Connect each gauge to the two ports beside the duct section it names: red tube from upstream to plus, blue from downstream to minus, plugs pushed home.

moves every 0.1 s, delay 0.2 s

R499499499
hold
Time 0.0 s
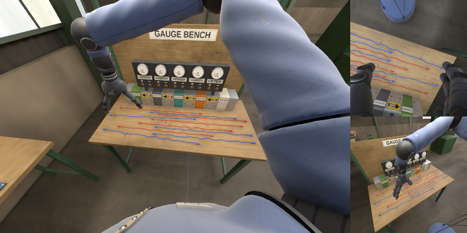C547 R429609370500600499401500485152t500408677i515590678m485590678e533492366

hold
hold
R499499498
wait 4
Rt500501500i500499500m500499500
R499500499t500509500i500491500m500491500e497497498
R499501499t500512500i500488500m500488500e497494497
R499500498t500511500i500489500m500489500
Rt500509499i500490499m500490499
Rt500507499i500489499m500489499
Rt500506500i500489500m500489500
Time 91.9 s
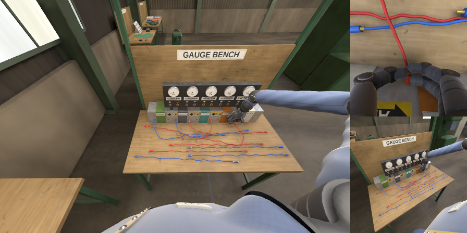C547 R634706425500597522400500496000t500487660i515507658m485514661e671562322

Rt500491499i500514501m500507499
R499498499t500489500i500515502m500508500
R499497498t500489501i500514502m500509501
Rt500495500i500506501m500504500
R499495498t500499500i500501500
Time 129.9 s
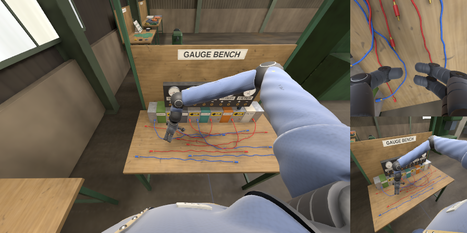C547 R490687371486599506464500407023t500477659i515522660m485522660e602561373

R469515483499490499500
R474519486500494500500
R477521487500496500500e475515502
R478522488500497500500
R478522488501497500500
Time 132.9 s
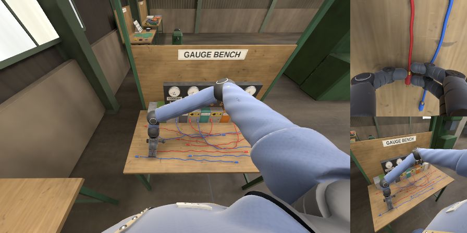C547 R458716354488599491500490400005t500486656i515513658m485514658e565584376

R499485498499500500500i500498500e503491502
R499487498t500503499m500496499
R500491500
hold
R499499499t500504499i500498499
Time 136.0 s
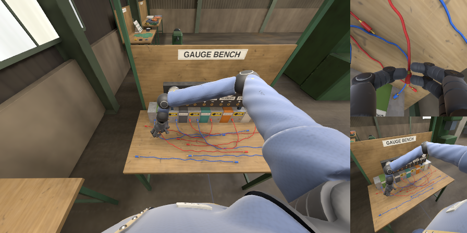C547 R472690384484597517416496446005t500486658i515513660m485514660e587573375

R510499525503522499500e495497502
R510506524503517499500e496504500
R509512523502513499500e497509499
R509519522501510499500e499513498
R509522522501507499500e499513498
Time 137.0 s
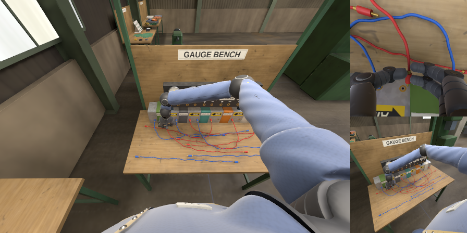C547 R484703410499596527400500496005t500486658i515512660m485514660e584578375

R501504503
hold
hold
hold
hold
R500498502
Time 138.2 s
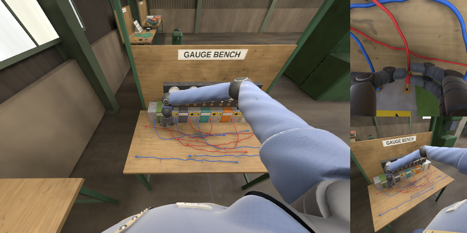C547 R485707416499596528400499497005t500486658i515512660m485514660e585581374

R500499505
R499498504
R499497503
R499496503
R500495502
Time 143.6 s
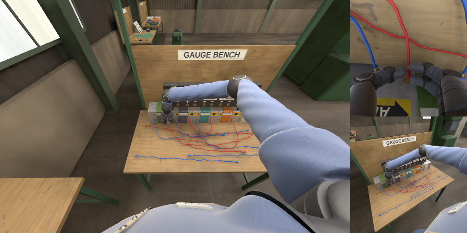C547 R485704423499596527400500497004t500485660i515510660m485514661e582579376

R499498483
R499499476499499500500t500520486i500486491m500482489
R499500473497497500500t500517489i500488493m500484491
R498504472495495500500e502502499
R496508473494494499500
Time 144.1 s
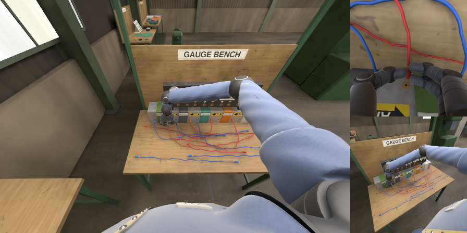C547 R485704413499597526400500495004t500485660i515510660m485514661e585580374

R495509473493493499500
R496511475493494499500
R498511480494495499500t500518488
R498512486
R499512491498498500500t500517489
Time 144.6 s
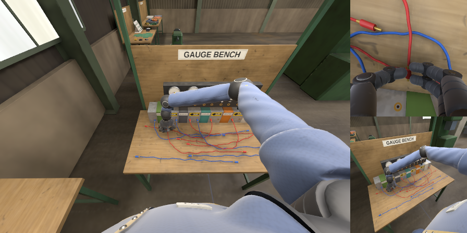C547 R484710401498599515401500485004t500485660i515510660m485514662e584582374

R499509494
R499504496499499500500m500485491
R499501497t500511492i500494495m500490494
Rt500499497i500504498m500501497
Rt500492499i500511500m500508499
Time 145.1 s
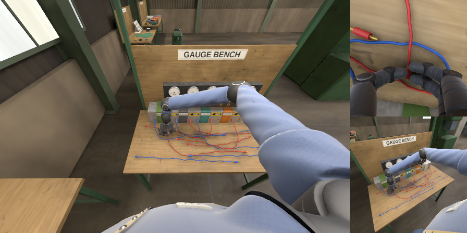C547 R483715397498599512402500481004t500485660i515510660m485514661e583585373

Rt500490500i500512501m500509499
hold
Rt500496500
Ri500501500m500501500
hold
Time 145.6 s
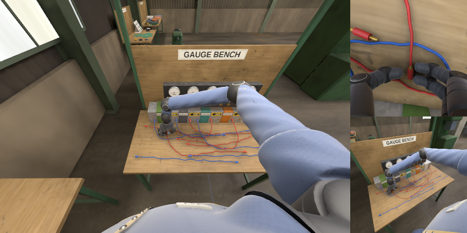C547 R483715397498599512402500481024t500476659i515522660m485522660e583586373

hold
hold
R499497499
R499496499
hold
hold
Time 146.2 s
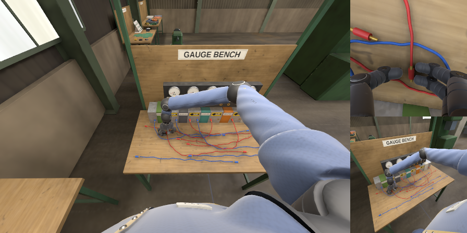C547 R483714397498599512402500481024t500476659i515523660m485523660e583585373

hold
R499498497500498500500t500501500i500499500m500499500
R497499494500497500500
R497501492501496500500
R497504492501496499500t500504500i500496500m500496500
R498505495t500502499i500498499m500498499
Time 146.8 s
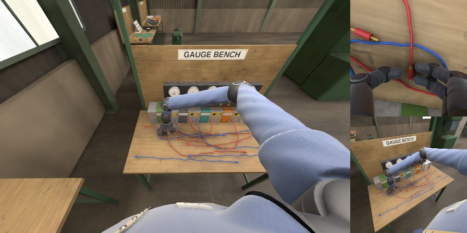C547 R483714396497599512402500478023t500476658i515522660m485522660e584585373

R498504498500499500500t500502500i500497500m500497500
R499502499t500502499i500498499m500498499
Rt500506497i500495498m500495498
Rt500510495i500492497m500492496
Rt500507497i500494498m500494498
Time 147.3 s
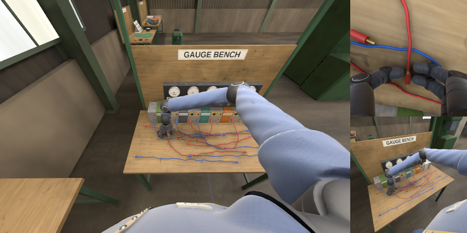C547 R482716395497599512403500475017t500479658i515519659m485519660e583587373

Rt500506498i500494498m500494498
Rt500506498i500495499m500494499
Rt500507497i500495499m500493498
R499497499t500507497i500495499m500493498
R499494499t500508496i500494498m500492497e499494502
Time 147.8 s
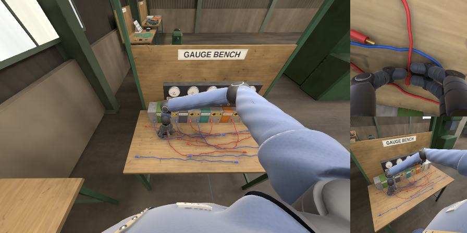C547 R482717395497599512403500475005t500486656i515512657m485514658e583587373

R499489499e500493502
R499485499t500509496i500494498m500491497e501492502
R500484499
R500485498t500506497i500497499m500493498
R500489498t500504499i500498500m500495499
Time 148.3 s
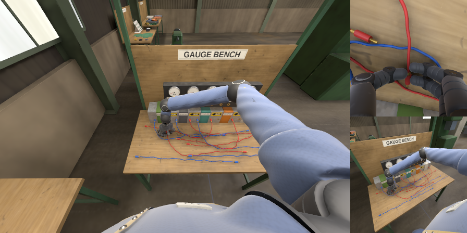C547 R482713395497599512403500475003t500486657i515510658m485514659e583584374

R499494499t500504498i500498499
hold
Rm500494498
hold
R499497499
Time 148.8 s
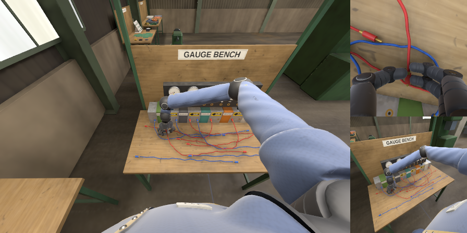C547 R482709394497599512403500475004t500486658i515511660m485514660e584581374

R499495499
R499490499500501500500
R500484499501502500500
R500476500503505500500
R499469501505508501500
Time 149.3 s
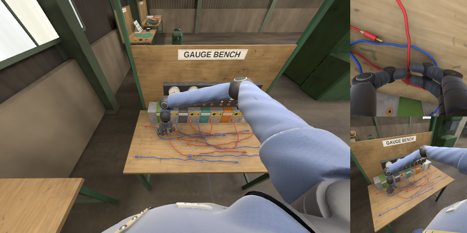C547 R482707394497599512403500476004t500486659i515511660m485513661e584580374

R499469502506509501500t500506497i500497498
R500474506507510501500t500505497e499485503
R500484510506510500500t500506497i500496498m500494497e499492502
R501497513504507500500e497501500
R502510517503504500500t500505497i500497498e498507499
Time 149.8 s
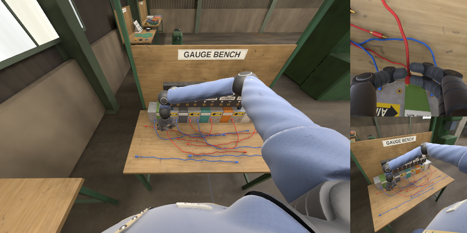C547 R482693397497598522401500490004t500486659i515511659m485513661e586573375

R503518519502503500500
R504521519t500506497
R504521518501501500500t500507496i500496498m500493497
R503518516t500508495i500495497m500492496
R502514512t500509495i500494497m500491496
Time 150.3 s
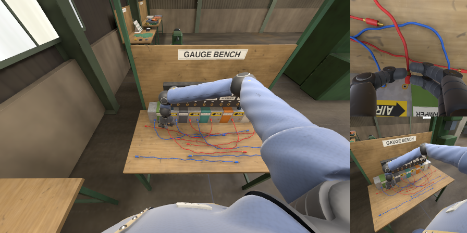C547 R484699406500597526400500498004t500486659i515510659m485513661e585576375

R501509508501500500500t500510494m500490495
R500505504i500493497
R500501502t500511494
R500499500501500500500
Ri500494496m500489495
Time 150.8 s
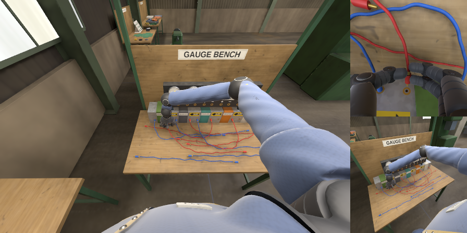C547 R485706413500596527400500499003t500486659i515509659m485513661e584581374

Rt500510495i500495497m500490496
R499499499t500506496i500497498m500493497
R499499501
R499498505t500506496i500497498m500493497
R499498507500499500500t500506497
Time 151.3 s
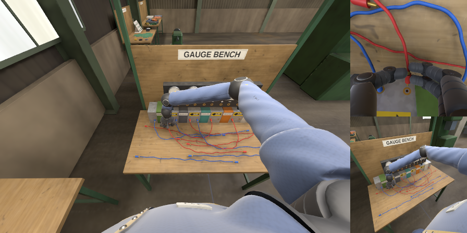C547 R485706413500596528400500499003t500486659i515509660m485514661e584581374

R499498508
R500498508500499500500e498497501
R500498506
R499498505
R499498503
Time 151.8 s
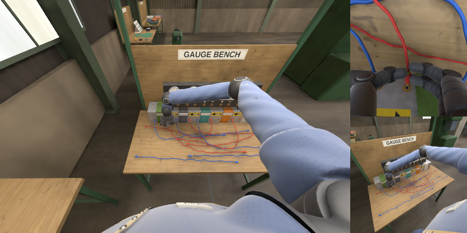C547 R485706417499596527400500497003t500486659i515509660m485513661e584580374

R499497503
R499497502
R499497502
R499497503t500507496i500496498m500492497
Rt500508495i500495497m500491496
